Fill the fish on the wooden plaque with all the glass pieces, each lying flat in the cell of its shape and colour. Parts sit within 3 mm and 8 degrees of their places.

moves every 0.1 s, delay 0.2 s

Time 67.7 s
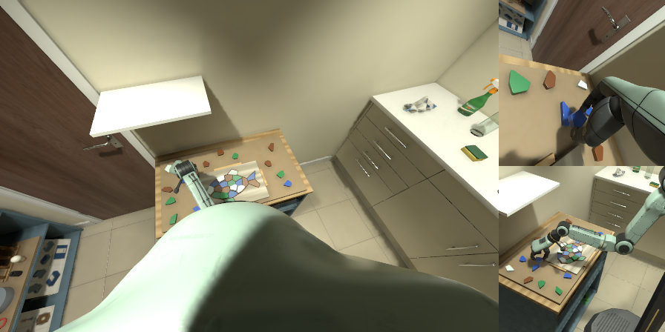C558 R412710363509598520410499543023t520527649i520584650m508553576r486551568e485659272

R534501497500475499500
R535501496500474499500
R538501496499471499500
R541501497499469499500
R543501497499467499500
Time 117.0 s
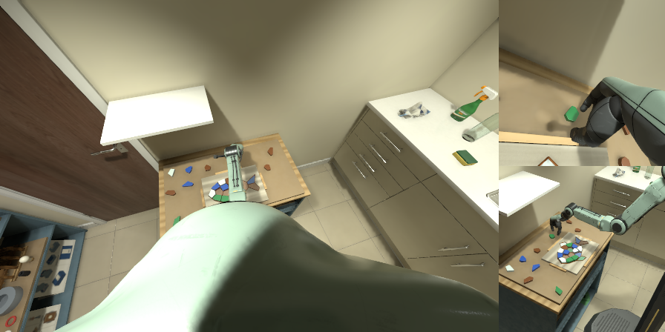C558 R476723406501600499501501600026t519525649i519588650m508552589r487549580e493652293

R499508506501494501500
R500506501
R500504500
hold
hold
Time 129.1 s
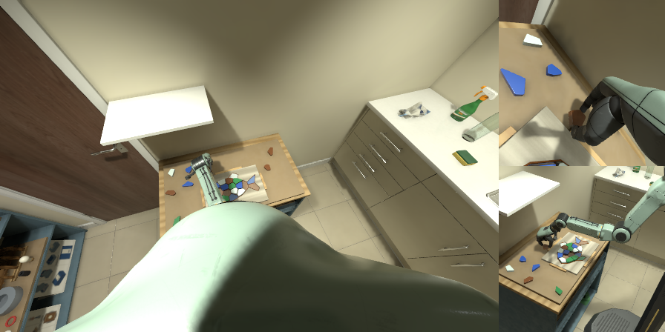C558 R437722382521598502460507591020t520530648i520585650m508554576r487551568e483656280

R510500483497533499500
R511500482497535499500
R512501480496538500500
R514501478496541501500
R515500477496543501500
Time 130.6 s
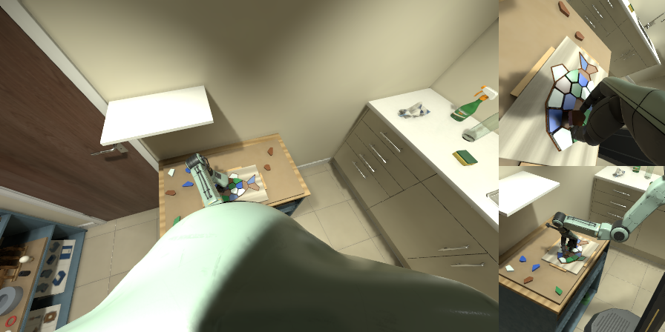C558 R455723351480595478597522507021t519529649i520584650m508554576r487552567e480655283

hold
hold
R500507500
R500513500501500500500
R500513500
R500510500
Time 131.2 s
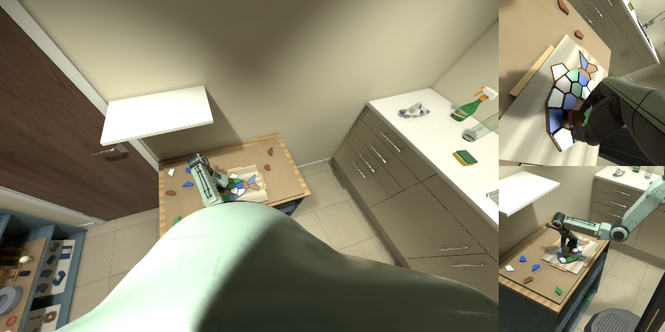C558 R455725351480595478597522507021t519529649i520584650m508554576r487552567e480654283

R500506500
R500503500
hold
hold
hold
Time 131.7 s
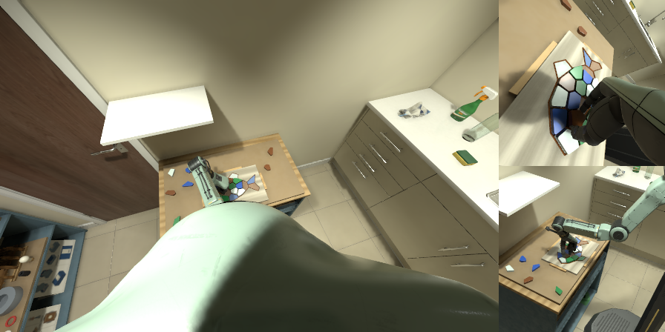C558 R455730351480596478597522507021t519529649i520584650m508554576r487552567e480654283

R501501500t500504499i500496499
Rt500501500i500499500
R500501500t500499500i500501500
hold
R500496500t500499500i500501500
R500492500t500499500i500501500
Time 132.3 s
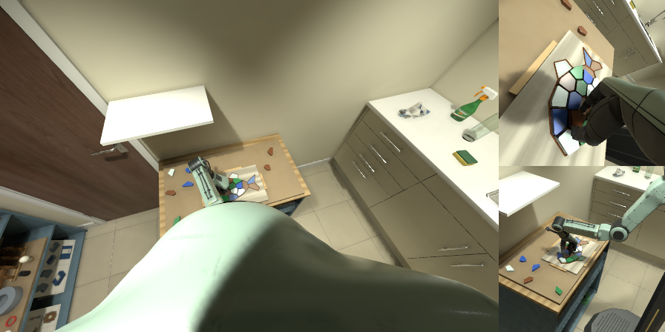C558 R455730351480596478597522507023t519528649i519585650m508554576r487552567e480654283

R497488500501499500500t500496500i500503500m500499504r500498504
R491485500501496500500m500499507r500499506
R477486500502488498500m500500507r500499506
R462489500503480497500m500500507r500499506
R448493500504473497500m500499506r500498505
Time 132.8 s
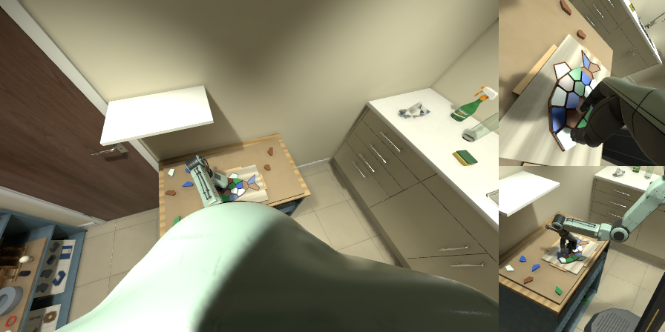C558 R452725351481596479597522513027t519525649i519588650m508553581r487551572e478654282

R439497500506468497500m500500503r500498504
R436499499507466498500m500500502r500499503
R436500498507465499500m500500502
R436500499508465500500
R436500499508465502500
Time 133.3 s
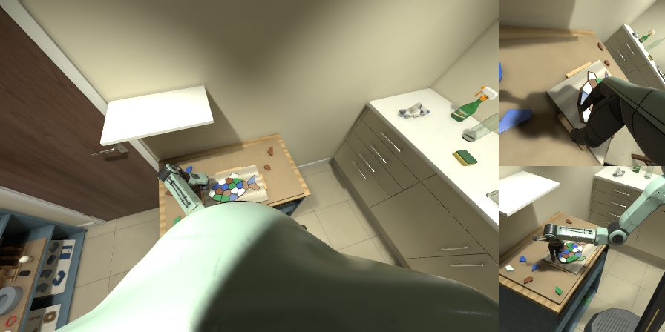C558 R423722351498599483576512564028t519524649i520589650m508553588r487548579e465652279

R437501499507466503500
R440503499507467503500
R449505499506472504500
R460507499504478504500
R477508500502486503500
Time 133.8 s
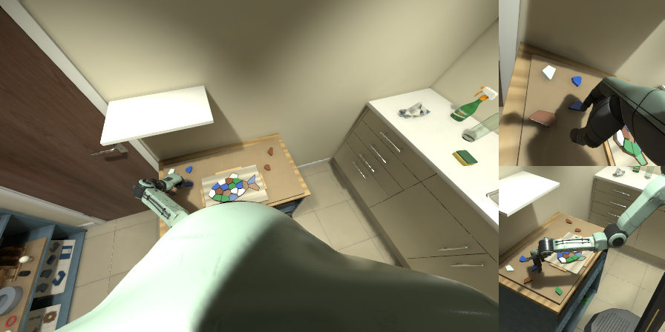C558 R389723350503600497521503598028t519524649i520589650m508553589r487548580e456648276

R490508501501494503500
R498507501501498502500
R500505501
hold
hold
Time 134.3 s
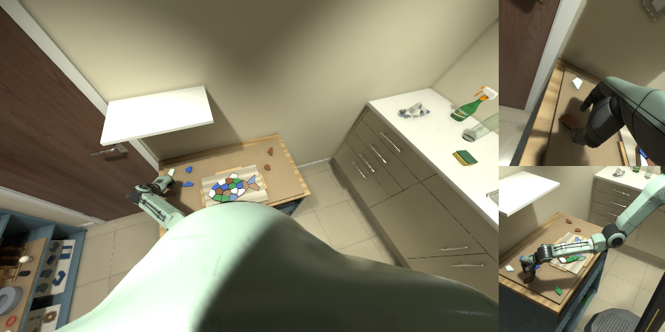C558 R380727350500600500503500600028t519524649i520589650m508553589r487548580e454648276

hold
R500508500t500502500i500498500
R499516500t500503500i500497500
R499516500t501507499i501493499m500500497r500500497
R498512500t500501500i500498500m499500500r499500500
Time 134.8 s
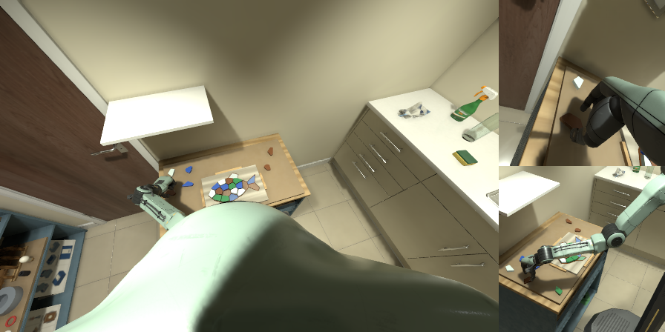C558 R379731350500600500504500600025t519526649i520587650m508553589r487548580e452647277

R499508500r500500501
R500504500m500500502
R501502500
hold
R500500500
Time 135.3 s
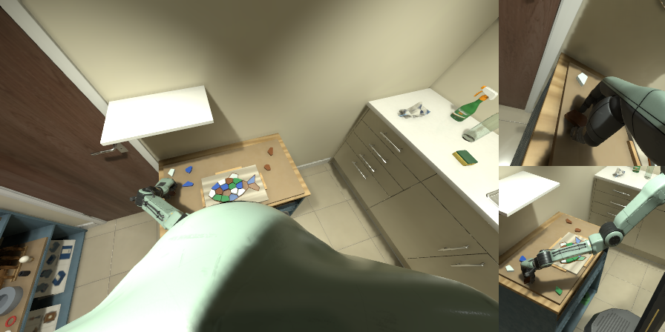C558 R379735350500600500504500600023t519527649i520586650m508552589r487548580e451645278

hold
Rt500503500i500497500
R500500500t500506500i500494500
R500501500
Rt500505500i501494500
Rt500504500i501494500
Rt500500499i500498500
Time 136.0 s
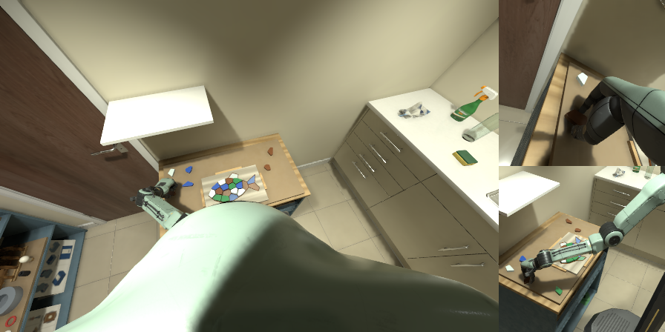C558 R379735350500600500504500600016t519532649i520581650m508552589r487548580e450645278

Rt500504499i500496499m500500499r500500499
Rt501508498i501492498m500500496r500500496
R500499500
R500495500t501509498i501492498m500500496r500500496
R501490500m500500496r500500497
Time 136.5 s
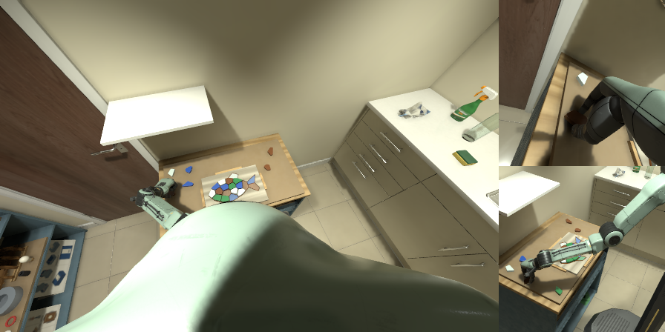C558 R379735350500600500504500600013t519533649i520578650m508553588r487549578e450645278

R504483500499501500500m500500496r500500497
R509478501499503500500m500500496r500500497
R521477503499507500500m500500496r500501497
R536481504497512500500
R550487506496516501500m500500497r500501497
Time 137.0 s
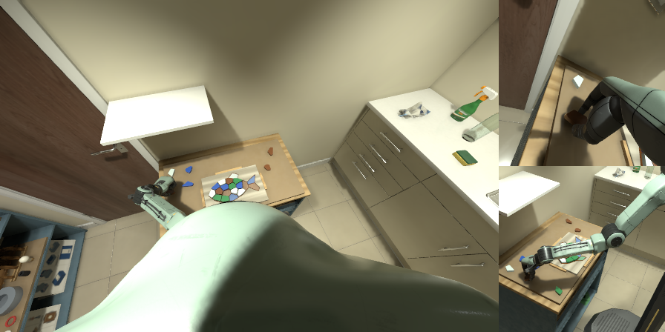C558 R382727350500600499507501600013t520533648i521578650m508553580r487549572e457649275

R559493507496519501500
R563498507495520501500m500501498r500501498
R563500507495520501500
R564501507496521501500m500501499r500502499
R565501507496521501500
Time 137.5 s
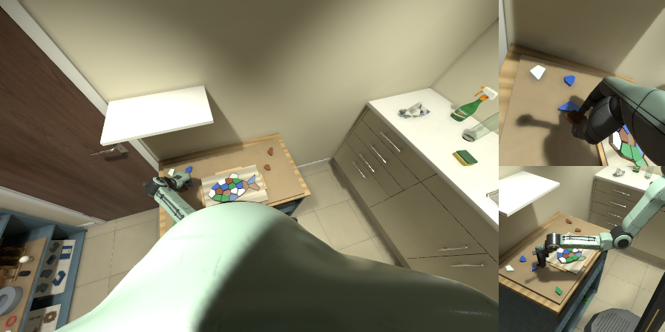C558 R411722354496600492538509592013t520533648i520578650m508554576r487550568e472656272

R565501507496520502500
R564501507496521502500
R564501507497521502500
R564501506497520502500
R565501506497520503500
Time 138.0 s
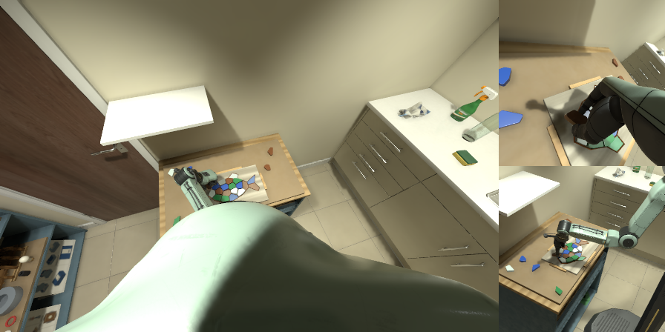C558 R442722357488599488567517572013t520533648i520578650m508554576r487552568e483659270

R564500506497521503500
R563500506498521503500
R561501506498519503500
R552502505499516502500
R540502504499513501500
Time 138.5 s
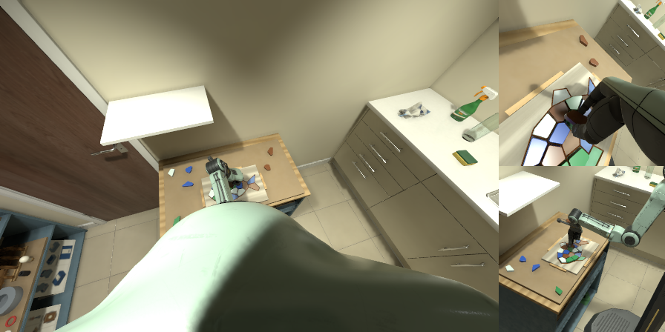C558 R480722362475596490589527538013t520533648i520578650m508554576r487552568e494660270

R524503502499508500500
R511503501500504500500
R503502501
R501501500500500499500
R500500500
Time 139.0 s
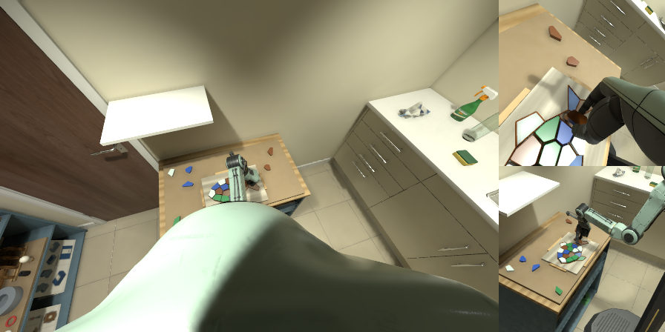C558 R495724364471595493593530522013t520533648i520578650m508554576r487552568e497660271

hold
hold
R500507501
R500513501500501500500
R501513501
